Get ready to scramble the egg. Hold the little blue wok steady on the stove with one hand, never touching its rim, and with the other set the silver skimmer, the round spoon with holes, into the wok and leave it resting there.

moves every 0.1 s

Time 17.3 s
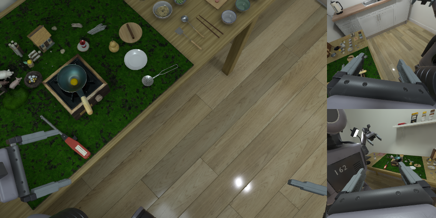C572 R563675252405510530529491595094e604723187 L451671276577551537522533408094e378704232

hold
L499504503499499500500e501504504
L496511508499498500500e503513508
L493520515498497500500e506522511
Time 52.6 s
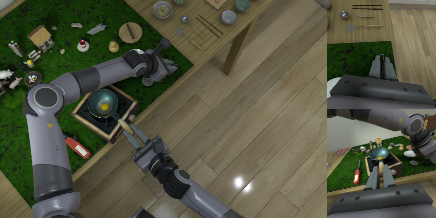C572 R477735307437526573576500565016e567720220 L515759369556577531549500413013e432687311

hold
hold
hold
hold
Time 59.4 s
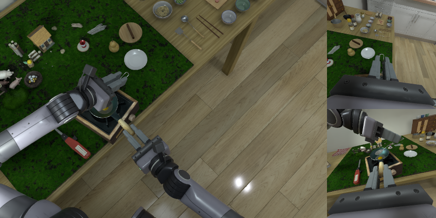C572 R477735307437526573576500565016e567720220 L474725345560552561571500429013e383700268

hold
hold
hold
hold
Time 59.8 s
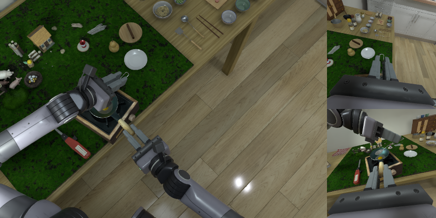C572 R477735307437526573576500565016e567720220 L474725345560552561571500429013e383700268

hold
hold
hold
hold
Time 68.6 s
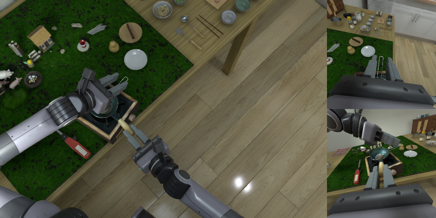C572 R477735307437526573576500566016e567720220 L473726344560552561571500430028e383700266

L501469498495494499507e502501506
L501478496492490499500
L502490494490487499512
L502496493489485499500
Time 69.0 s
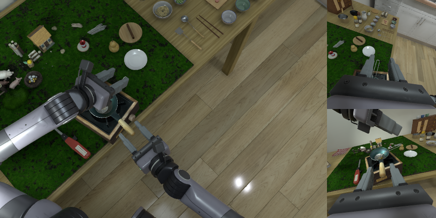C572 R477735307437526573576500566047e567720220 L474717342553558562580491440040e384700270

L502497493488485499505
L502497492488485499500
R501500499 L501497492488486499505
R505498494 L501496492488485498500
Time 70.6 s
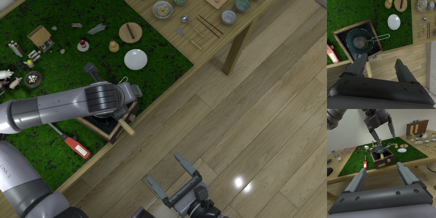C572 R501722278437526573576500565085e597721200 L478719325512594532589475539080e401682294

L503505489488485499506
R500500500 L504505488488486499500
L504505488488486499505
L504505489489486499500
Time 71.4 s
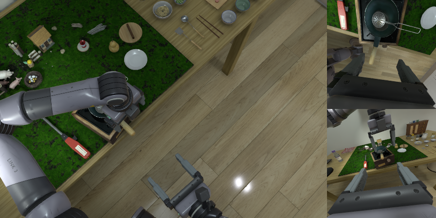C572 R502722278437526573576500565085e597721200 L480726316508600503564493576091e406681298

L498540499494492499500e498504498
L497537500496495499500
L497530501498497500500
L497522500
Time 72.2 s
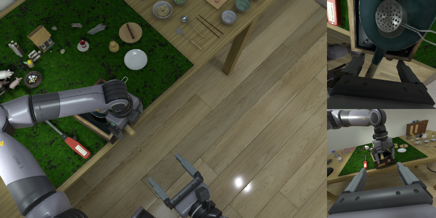C572 R502722278437526573576500565085e597721200 L479748316508599494554500584091e405683298

hold
hold
hold
hold
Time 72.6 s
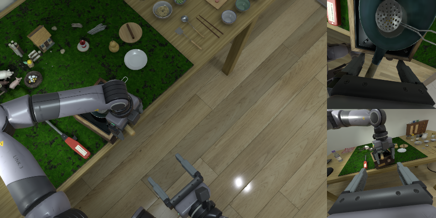C572 R502722278437526573576500565085e597721200 L479747316508599494555500584091e405683298

hold
hold
hold
hold
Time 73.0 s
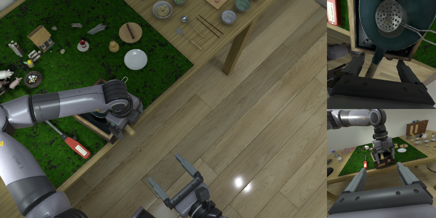C572 R502722278437526573576500565085e597721200 L479747316509599495555500584091e405683298

hold
hold
hold
hold
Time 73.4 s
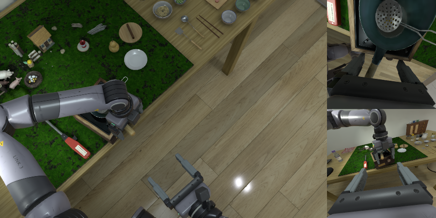C572 R502722278437526573576500565085e597721200 L479747316509599495555500584091e405683298

hold
hold
hold
hold
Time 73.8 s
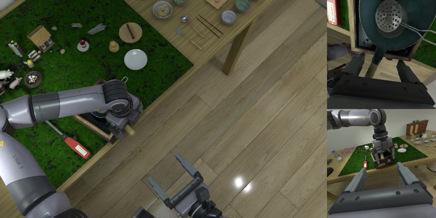C572 R502722278437526573576500565085e597721200 L479747316509599495555500584091e405683298

hold
hold
hold
hold
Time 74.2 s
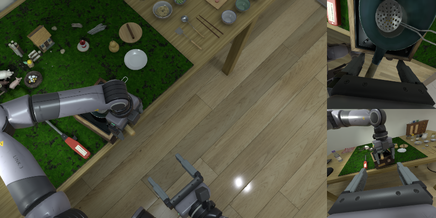C572 R502722278437526573576500565085e597721200 L479747316509599495555500584091e405683298

hold
hold
hold
hold
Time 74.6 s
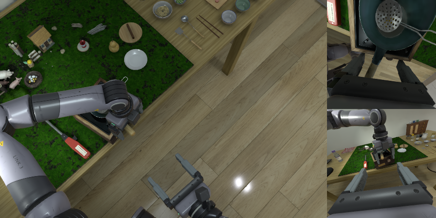C572 R502722278437526573576500565085e597721200 L479747316509599495555500584091e405683298

hold
hold
hold
hold
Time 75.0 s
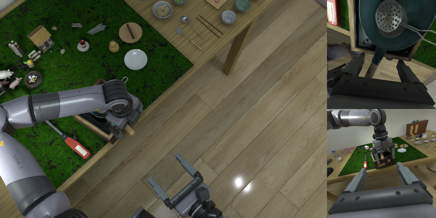C572 R502722278437526573576500565085e597721200 L479747316509599495555500584091e405683298

hold
hold
hold
hold
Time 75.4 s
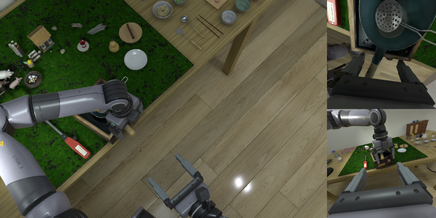C572 R502722278437526573576500565085e597721200 L479747316509599495555500584091e405683298

hold
hold
hold
hold
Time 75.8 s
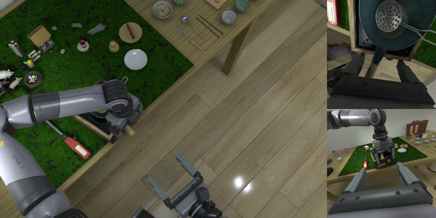C572 R502722278437526573576500565085e597721200 L479747316509599495555500584091e405683298

hold
hold
hold
hold
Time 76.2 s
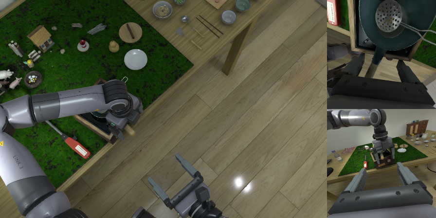C572 R502722278437526573576500565085e597721200 L479747316509599495555500584091e405683298

hold
hold
hold
hold
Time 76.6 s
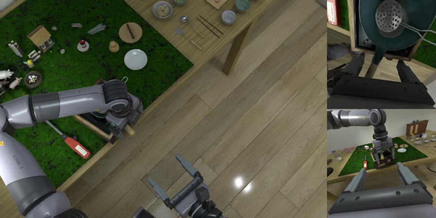C572 R502722278437526573576500565085e597721200 L479747316509599495555500584091e405683298

hold
hold
hold
hold
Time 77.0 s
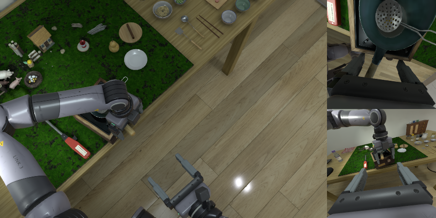C572 R502722278437526573576500565085e597721200 L479747316509599495555500584091e405683298

hold
hold
hold
hold
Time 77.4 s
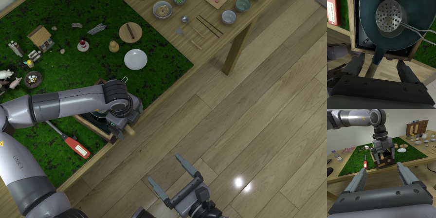C572 R502722278437526573576500565085e597721200 L479747316509599495555500584091e405683298

hold
hold
hold
hold
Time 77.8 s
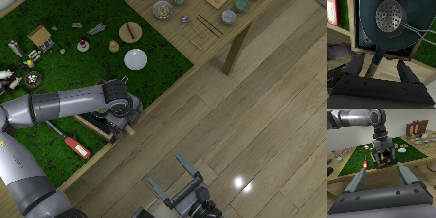C572 R502722278437526573576500565085e597721200 L479747316509599495555500584091e405683298

hold
hold
L498500502
L495500503
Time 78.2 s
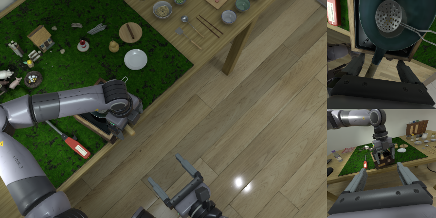C572 R502722278437526573576500565085e597721200 L479747316508599495555500584091e405683298

L493500504
L489500505499501500500
L483500507499503500500
L478501509500505500500
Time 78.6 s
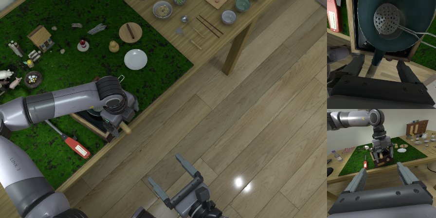C572 R502722278437526573576500565085e597721200 L474747319509599494557500582091e402685295

L476501511500505500500
L475501513500505501500
L474501514500505501500
L475501514500505500500
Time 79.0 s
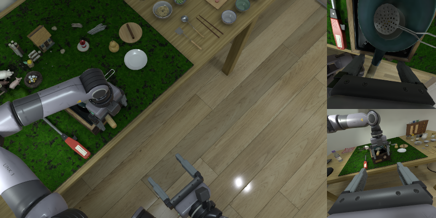C572 R502722278437526573576500565085e597721200 L464747324508599493563500577091e397687290

L476501514500505500500
L476501515500505500500
L477501515500504501500
L479501514500504501500
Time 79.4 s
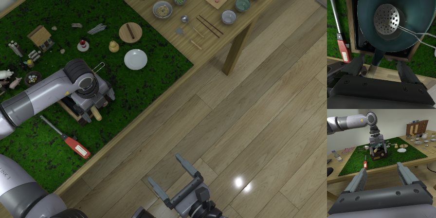C572 R502722278437526573576500565085e597721200 L454747330508599492569500572091e394688287

L483502512500504500500
L487502509
L492502506
L497502503501500501500
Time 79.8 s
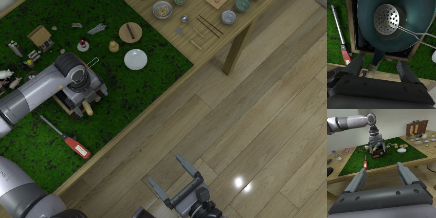C572 R502722278437526573576500565085e597721200 L449747334508599492572500570091e394689287

hold
hold
L499501501500500500500
hold
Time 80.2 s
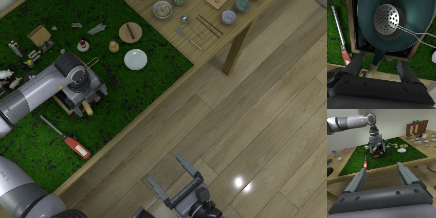C572 R502722278437526573576500565085e597721200 L449747334507599492572500569091e394689287

hold
L502495498
L505487496
L509477494
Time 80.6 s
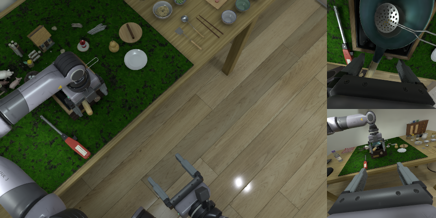C572 R502722278437526573576500565085e597721200 L450745333507599492572500570091e393689286

L510470492
L510462491
L510458491
L510459491
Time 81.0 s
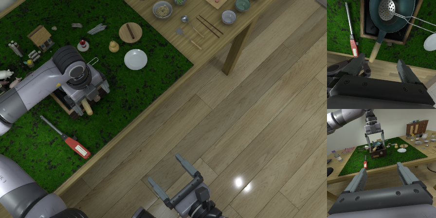C572 R502722278437526573576500565085e597721200 L453729329507599493572500569091e394687287

L510462492
L508469494
L506475495
L504483496
